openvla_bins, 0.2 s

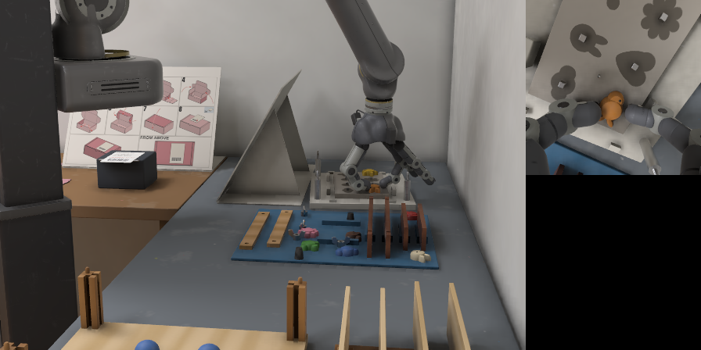R 252 27 1691, 1 94 34, 93 -13 34, 24, tips 0 -25 158, 30 122 159, 0 23 161, -30 123 158. Base. Camera 453, -1 -97 -23

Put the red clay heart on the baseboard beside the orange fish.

128 123 127 128 128 128 62 128 121 128 128 128 128 128 134 128 128 128 128 128 128 128
